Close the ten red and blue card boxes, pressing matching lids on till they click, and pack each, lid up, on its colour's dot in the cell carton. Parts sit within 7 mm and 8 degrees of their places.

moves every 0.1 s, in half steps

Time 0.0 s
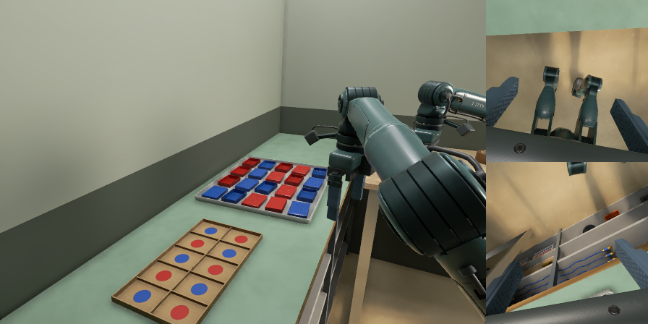C520 R623580445500600500434500425110e694546452 L556577394500600501567499575110e550536320

hold
R500496500 L500496500
R500484500e500484500 L500484500e500484500
R500470500e500468500 L500470500e500468500
R500456500e500458500 L500456500e500458500
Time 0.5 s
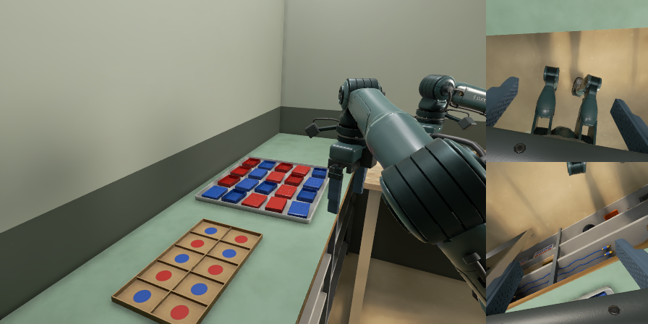C520 R623575445500600500434500425110e694542452 L556572394500600501567499575110e550533320

R500448500e497456499 L500448500e501458502
R500448500e499454498 L500448500e501456502
R500458500e500458500 L500458500e500458500
R500460500e500460500 L500460500e500458500
R500462500e500460500 L500462500e500458500
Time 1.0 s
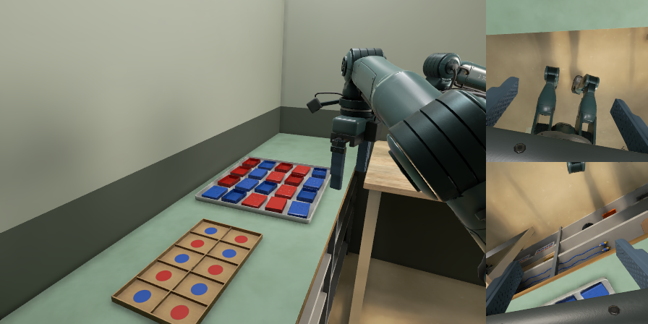C520 R623562445500600500434500425110e694530452 L556559394500600501567499575110e550521320

R500460500e500458500 L500460500e500458500
R500458500e500460500 L500460500e500460500
R500460500e500460500 L500460500e500460500
R500468500e501462502 L500466500e499460498
R500480500e504470502 L500478500e496468498
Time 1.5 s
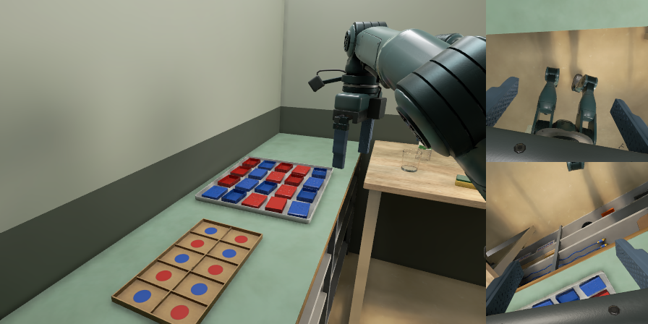C520 R623553445500600500434500425110e694519452 L556550394500600501567499575110e550510320

R500492500
hold
hold
hold
hold
B501499504
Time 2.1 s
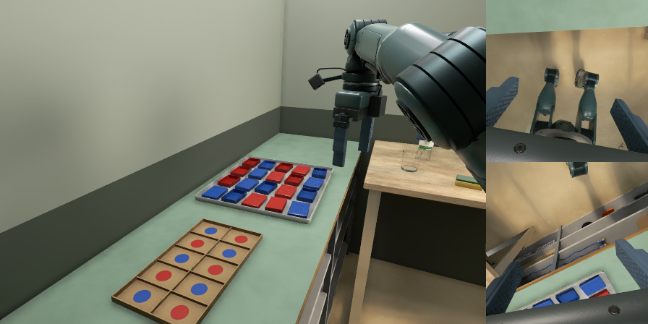C520 R623552445500600500434500425110e694518452 L556549394500600501567499575110e550508320

B504496512
B507493523
B511491534
B514488543
B516486552
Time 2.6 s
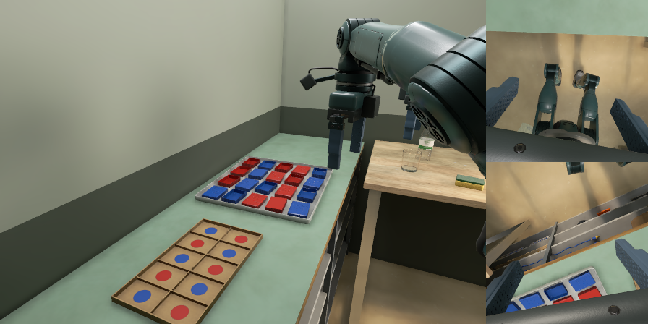C520 R612551448500600500442500419110e682518463 L551549390500600501559499581110e552508316

B518484559
B521482566
B523481570
B524480575
B525479577
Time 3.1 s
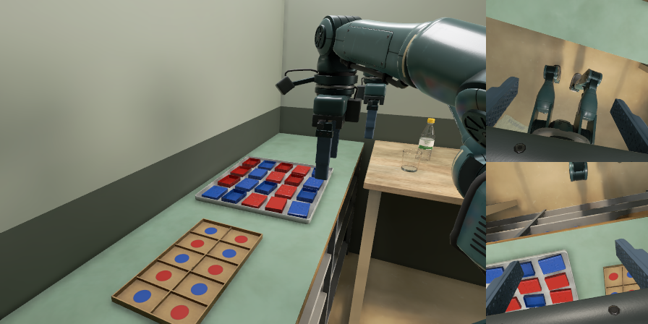C520 R584552451500600500464500407110e648518482 L539549380500600501537499593110e559508308

B526478580
B526479580
B525480578
B523480574
B522481569
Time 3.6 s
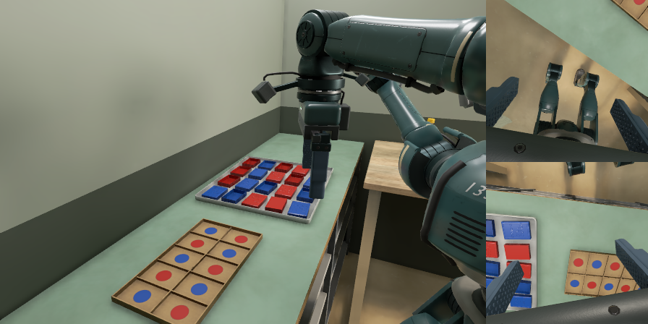C520 R554552446500600500490500400110e603518494 L530549365499600501510499599110e569508301

B520483564
B518484558
B515486549
B513489540
B510491532
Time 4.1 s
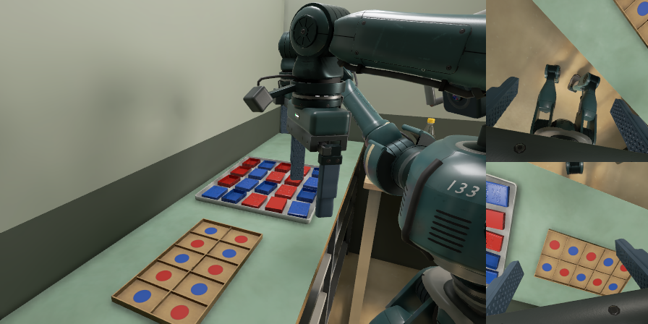C520 R530552435500600500514500401110e571518494 L525549351499600501487499599110e577508298

B506494521
B503497511
hold
hold
hold
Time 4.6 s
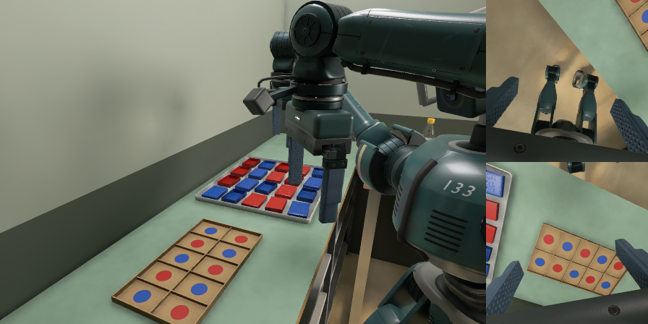C520 R527552433500600500518500402110e565518493 L525549349499600501483499598110e579508298

hold
R500514500500510500500e494510506
R501530502500520500500e489522513
R500546509500532500500
R502558515500540500500
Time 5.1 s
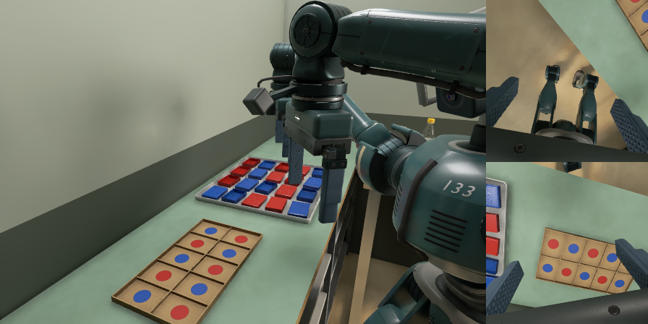C520 R527559434500600500500500400110e563521496 L525549349499600501483499598110e579508298

R504566528500548500500e499544535
R507572540500556500500e504558544
R507568549500560500500e512568549
R511564556500560500500
R513558564500560500500
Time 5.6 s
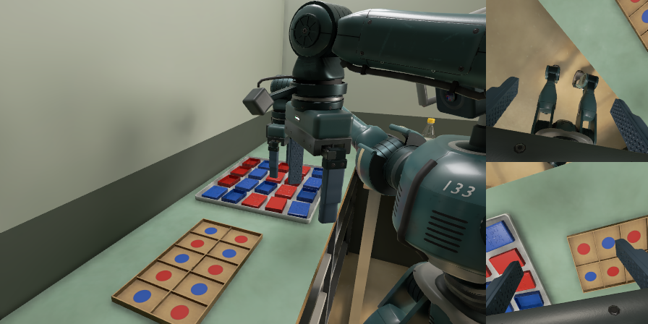C520 R528576444500600500453500412110e566537507 L525549349499600501483499598110e579508298

R515552567500558500500e533582546
R516548569500560500500
R518544572500560500500
R519540574502558499500
R521536573502558499500
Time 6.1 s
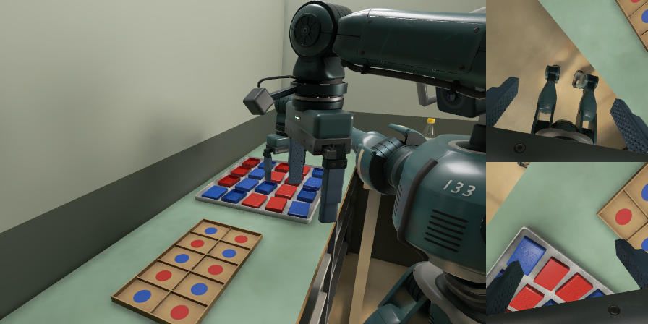C520 R534590466500600500411500455110e578560518 L525549349499600501483499598110e579508298

R520530564502550499500
R518524552500540500500e543548508
R516520548500538500500e547528506
R521522557502544499500e561522507
R525526569502552499500e574522504
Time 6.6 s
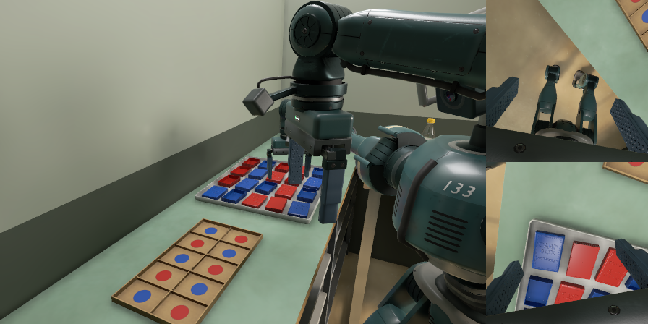C520 R538596480500600500400500492110e592574520 L525549348499600501483499598110e579508298

R529528576500556500500e582516499
R532528576500560500500e585506496
R534526575500560500500e585488491
R536526576502558499500e583474488
R538524575502558499500e581464484
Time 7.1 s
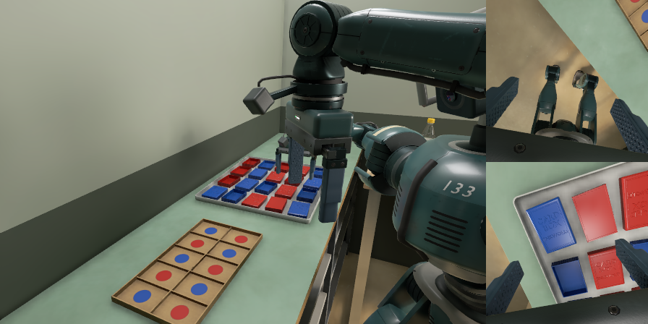C520 R548604502500600500414500551110e615573519 L525549349499600501483499598110e579508298

R540524574500560500500e574454481
R540524574500560500500e570448477
R541522573502558499500e556458477
R541520573503558501500e544484480
R543522572501558502500
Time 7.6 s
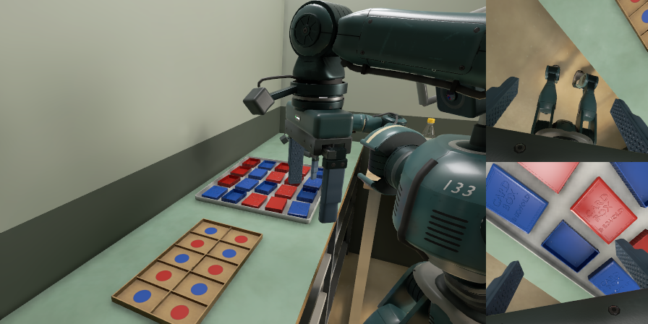C520 R559610522500600500455500589110e632563513 L525549349499600501483499598110e579508298

R545522571500560500500
R545522571500560500500
R546520573502560499500e521502488
R547518570502558499500e517508490
R545518567500556500500
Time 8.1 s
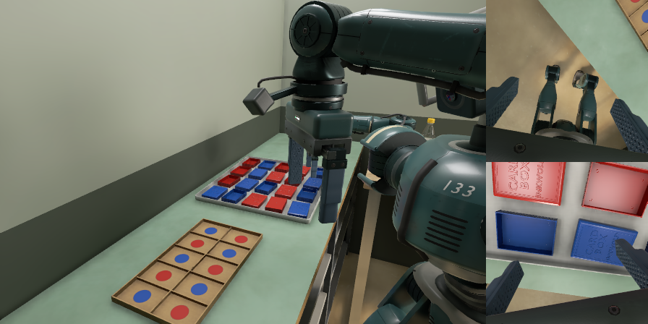C520 R572615542500600500510500600110e639564509 L525549349499600501483499598110e579508298

R543516563500552500500
R537514553502544499500
R531510542502536499500
R522506531502526499500
R514504520500518500500
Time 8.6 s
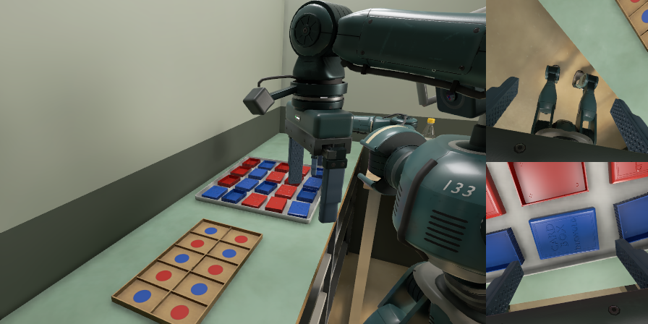C520 R580618554500600500543500590110e640563509 L525549349499600501483499598110e579508298

R506502510500510500500
R502502503
hold
R500500500
hold
R494518497e498510501
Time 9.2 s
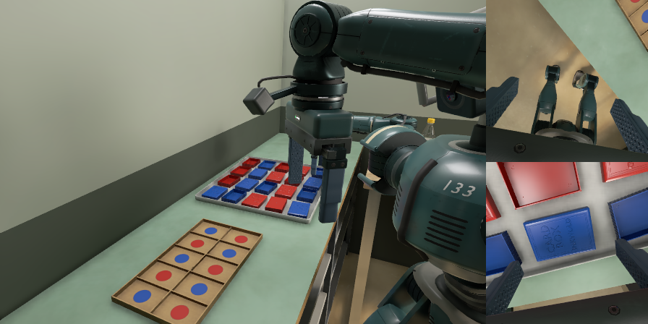C520 R581619555500600500546500589110e640563509 L525549349499600501483499598110e579508298

R485540494e493520504 Le500500500
R486554496e494522506
R492560498e496514505
R497550499e497514502 Le500502500
R499532498e497510502
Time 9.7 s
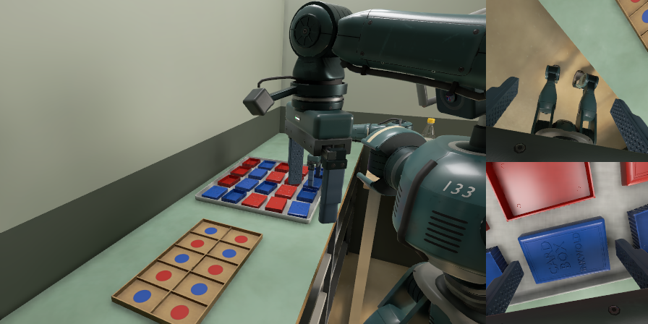C520 R578632554500600499546500589110e638568510 L525549349499600501483499598110e579509298

R500516500e498504501
Re500502500
R500500500
hold
R500500500502498499477
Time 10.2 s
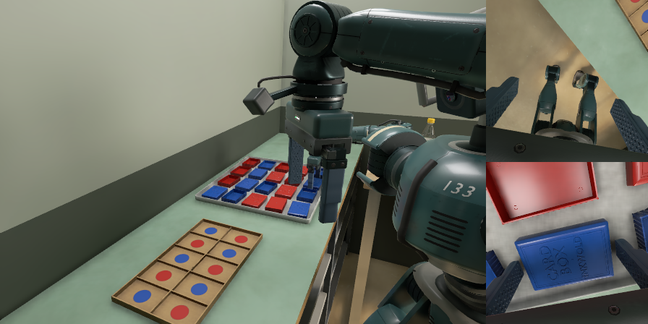C520 R578634554500600500546500589109e638568510 L525549349499600501483499598110e579508298

hold
R500500500500500500500
hold
hold
R500486500
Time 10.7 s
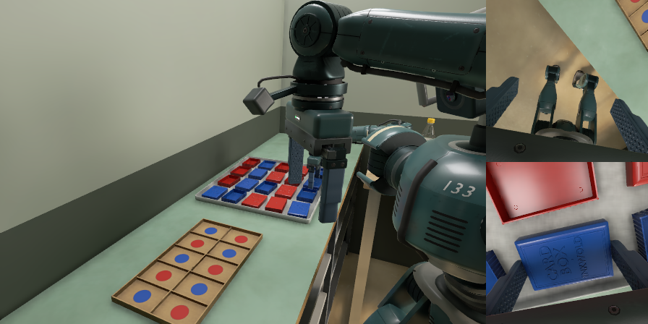C520 R578634554500600500546500589098e638568510 L525549349499600501483499598110e579508298

R500466500
R503442505504498502500
R506428510507494505500e514488492
R523424533510490506500
R542430561512488509500
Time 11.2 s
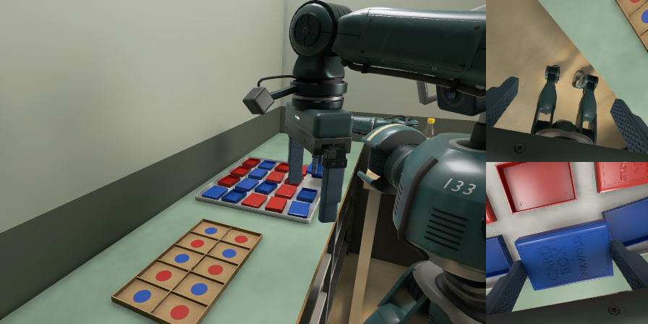C520 R582617559496600506541496591098e641565508 L525549349499600501483499598110e579507298

R553454578514488508500
R554482580513490506500
R548498572511492507500e502516499
R540504558510492506500
R530504541506494503500
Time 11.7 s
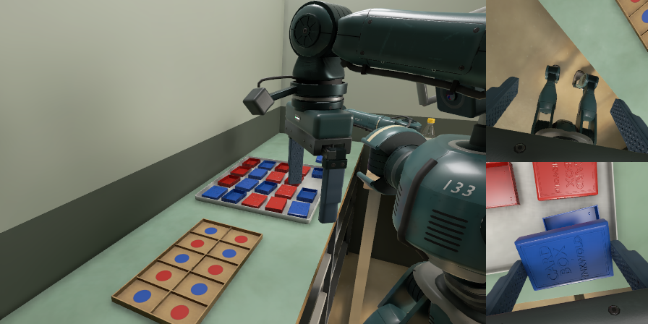C520 R594613578488598515533489594098e642566507 L525549349499600501483499598110e579508298

R519504526504496502500
R508504514
R503502505502500499500
hold
hold
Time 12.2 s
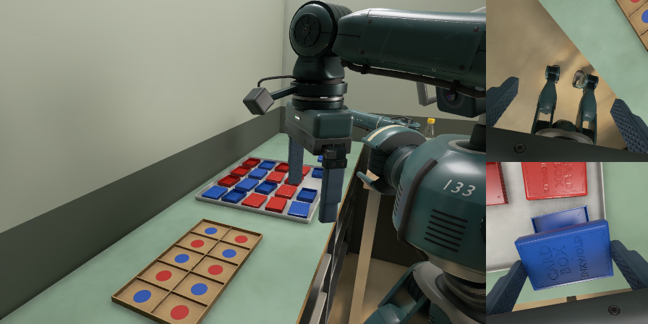C520 R596613580488598516532488594098e642566507 L525549349499600501483499598110e579508298

R484528504500502500500
R471556510500504500500
R477564508
R492554502
R502536499
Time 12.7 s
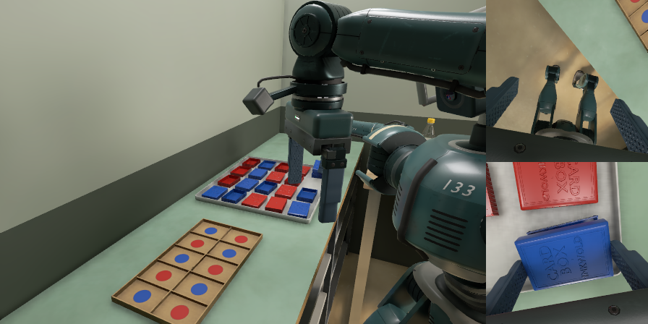C520 R592627581488598516533488594098e639570509 L525549349499600501483499598110e579508298

R502520499e502516496
R498510504
R496502509
R495500512
R494502513497500499500
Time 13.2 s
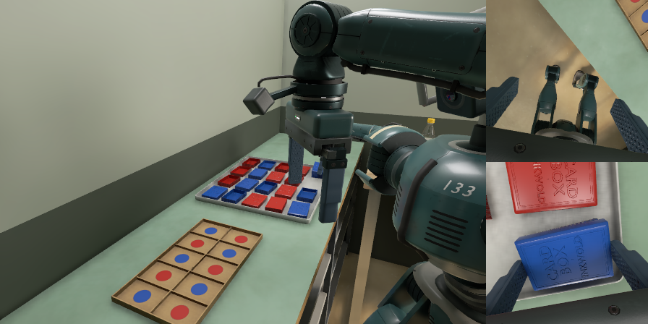C520 R592629583488598516534488593098e637572510 L525549349499600501483499598110e579508298

R494506510491500492500
R496510505483500487500
R498512501479500484500
R500514500480500486500
R500510500488500491500
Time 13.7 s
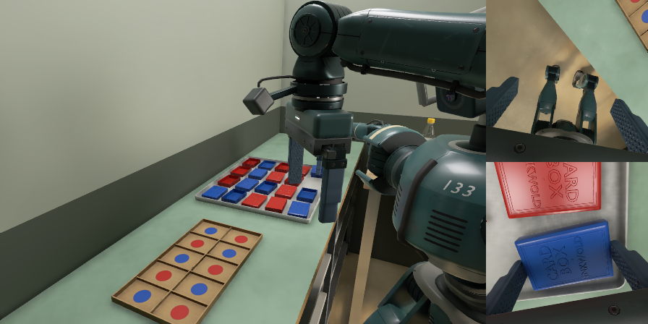C520 R591632585499600501533500595098e624571516 L525549349499600501483499598110e579508298

R500506500
R500502500
hold
hold
hold
R500506500
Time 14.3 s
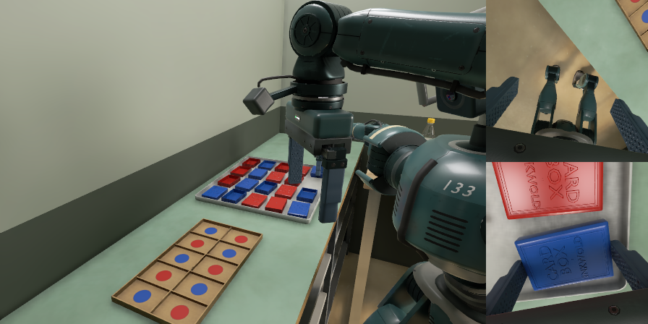C520 R591632584500600500533500594098e622571517 L525549349499600501483499598110e579508298

R500514500
R500518500
R500522500
R500524500
hold
hold
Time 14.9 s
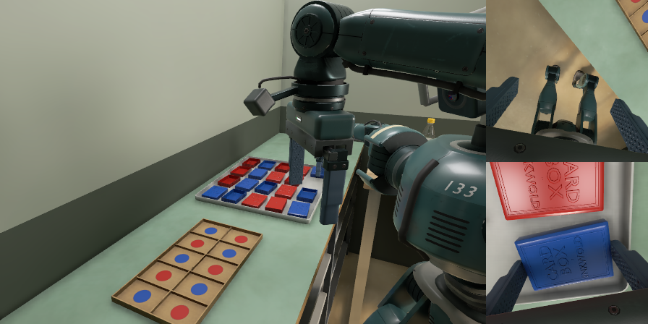C520 R591633584500600501533500594098e622571517 L525549348499600501483499598110e579508298

R500490500
R498460497497498499500
R487438477498492501500e519480496
R471434452500486500500
R454448427500480500500
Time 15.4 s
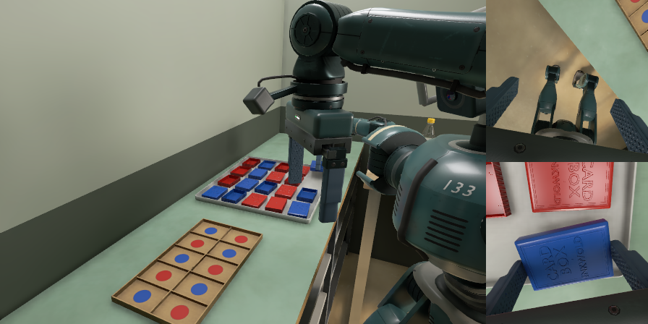C520 R588624581500600500529500596098e626567516 L525549349499600501483499598110e579508298

R441464407498476501500
R434472395498476501500e528494489
R433480393497476499500e517500490
R429486391498474501500e505498497
R430490388498474501500e497502502
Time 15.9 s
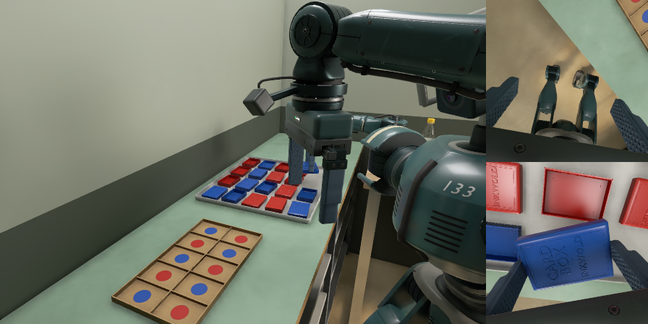C520 R570615552500600500504500600098e633565512 L525549349499600500483499598110e579509298

R431492390497476499500e488504507
R432494392497476499500
R428496389498474501500
R428498389498474501500
R431498390498474501500e441506522
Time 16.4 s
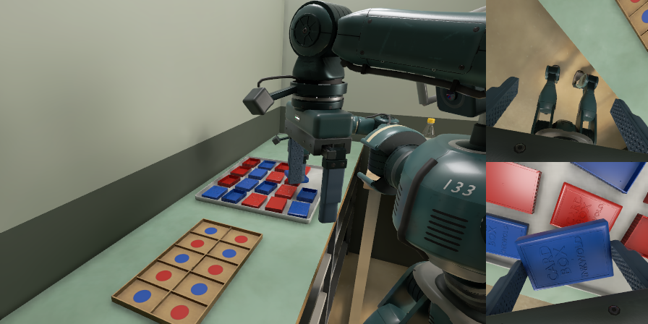C520 R552613522500600500481500598098e626564516 L525549349499600501483499598110e579508298

R431500390498474501500e425508522
R429500391498476501500e418504521
R432502392499476498500e404500518
R432502392500474500500e394502512
R431502390498474501500
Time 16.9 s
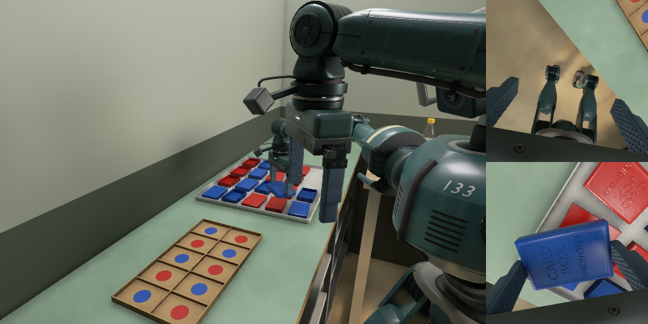C520 R533614492501600501458500591098e601565521 L525549349499600500483499598110e579508298

R432502392498476501500
R433504391498476501500
R431504390500474500500
R431504390500474500500
R431506390498476501500
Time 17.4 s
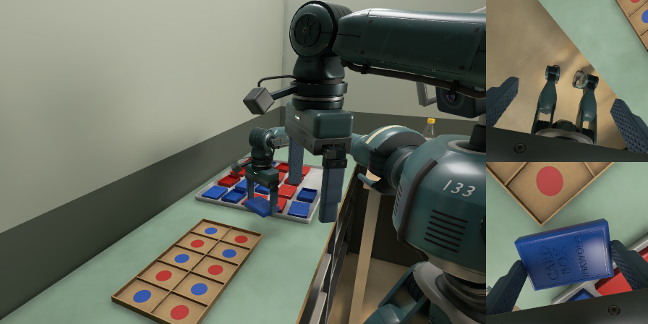C520 R516614466501600500440500580098e567567514 L525549349499600500483499598110e579508298

R431506390498476501500e386502436
R432506392501474502500e394498427
R431504390499474503500
R432506392498476501500
R431508394498476501500
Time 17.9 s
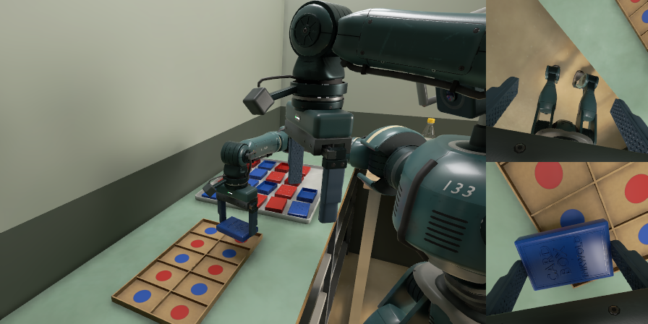C520 R495616433501600500421501562098e538568493 L525549349499600500483499598110e579508298

R437508400501476502500
R441506407501478502500
R448504421499482503500
R459504440499486503500
R469504458498488501500
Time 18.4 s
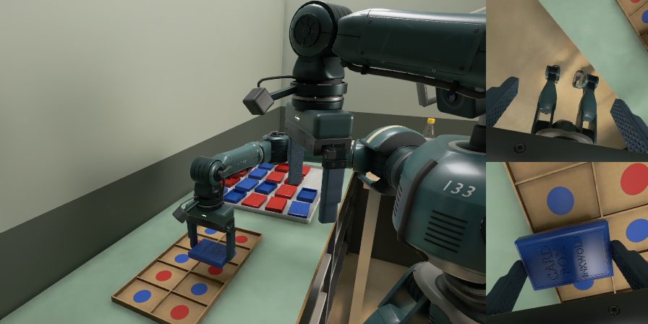C520 R481618410501600500411501546098e525569469 L525549349499600500483499598110e579508298

R480502472498492501500
R490500487
hold
hold
hold
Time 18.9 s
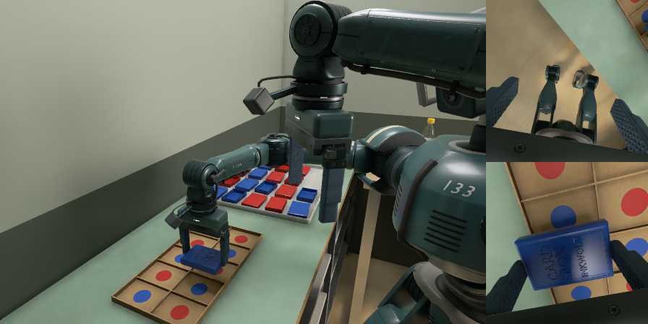C520 R478618406501600500410501543098e523569465 L525549349499600501483499598110e579508298

R491510484
R483522470
R484538468
R486548476
R493548488
